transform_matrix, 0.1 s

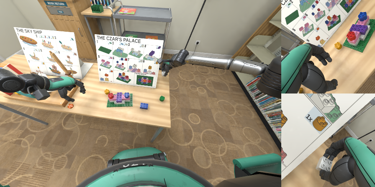R 644 -255 53, 1 0 -100, 100 -1 1, 27, tips 15 24 124, 24 66 125, 6 66 125, -10 40 64, -21 39 58. L 441 270 132, -1 -1 -100, -82 57 0, 44, tips 15 -17 124, 23 -76 126, 6 -76 125, -10 -40 66, -21 -40 59. Base. Camera 140 -9 528, 57 -8 -82, -12 -99 2
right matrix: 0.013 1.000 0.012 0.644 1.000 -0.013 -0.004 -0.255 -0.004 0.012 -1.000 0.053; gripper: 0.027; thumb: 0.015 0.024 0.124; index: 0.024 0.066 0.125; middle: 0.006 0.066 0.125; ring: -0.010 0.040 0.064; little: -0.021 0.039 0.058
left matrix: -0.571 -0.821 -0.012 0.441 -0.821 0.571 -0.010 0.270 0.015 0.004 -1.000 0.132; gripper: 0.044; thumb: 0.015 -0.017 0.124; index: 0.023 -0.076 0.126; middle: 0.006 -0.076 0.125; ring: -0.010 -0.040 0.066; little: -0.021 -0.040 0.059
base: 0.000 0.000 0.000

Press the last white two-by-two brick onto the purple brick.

right matrix: 0.017 1.000 0.006 0.615 1.000 -0.017 -0.004 -0.256 -0.004 0.006 -1.000 0.100; gripper: 0.012; thumb: 0.017 0.046 0.118; index: 0.022 0.054 0.122; middle: 0.006 0.056 0.122; ring: -0.010 0.040 0.061; little: -0.020 0.040 0.055
left matrix: -0.572 -0.820 -0.010 0.440 -0.820 0.572 -0.011 0.270 0.015 0.002 -1.000 0.132; thumb: 0.015 -0.016 0.124; little: -0.022 -0.040 0.058
